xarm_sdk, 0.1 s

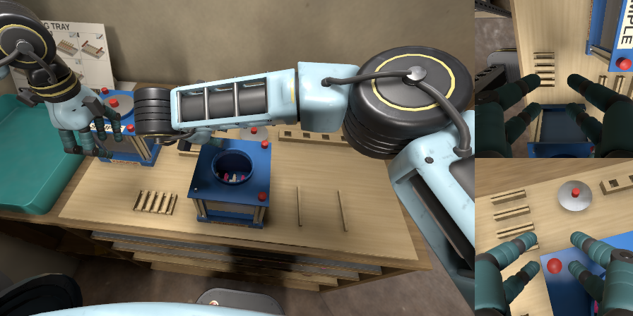R 486 128 1055, 59 -16 -79, -25 -97 0, 35, tips 18 -25 131, 19 25 131, -19 25 130, -19 -25 130. L 379 327 1105, 1 0 -100, 100 -1 1, 27, tips 19 22 131, 19 -22 131, -19 -22 131, -19 22 131. Base. Head 7 54. Camera 126 12 1457, 58 7 -81, 13 -99 0
right.set_servo_cartesian([486.0, 128.4, 1055.1, 180.0, -37.9, -14.7])
right.set_gripper_position(263)
right.move_thumb(18.5, -25.4, 131.4)
right.move_index(18.6, 25.4, 131.3)
right.move_middle(-18.6, 24.5, 130.0)
right.move_ring(-18.6, -24.6, 130.0)
left.set_servo_cartesian([379.2, 327.3, 1104.7, 179.6, 0.1, 89.6])
left.set_gripper_position(207)
left.move_thumb(18.6, 21.6, 131.4)
left.move_index(18.6, -21.7, 130.5)
left.move_middle(-18.6, -22.5, 130.8)
left.move_ring(-18.6, 21.8, 130.8)
base.move(0.0, 0.0, 0.0)
head.move(7.2, 54.0)

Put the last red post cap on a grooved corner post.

right.set_servo_cartesian([486.3, 128.5, 1057.4, 179.9, -38.0, -14.7])
right.set_gripper_position(273)
right.move_thumb(18.5, -25.6, 131.3)
right.move_index(18.6, 25.7, 131.2)
right.move_middle(-18.6, 25.7, 130.1)
right.move_ring(-18.6, -26.0, 131.0)
left.set_gripper_position(212)
left.move_index(18.6, -22.0, 130.5)
left.move_middle(-18.6, -22.6, 130.5)
left.move_ring(-18.6, 22.2, 130.8)
base.move(0.0, -0.1, 0.0)
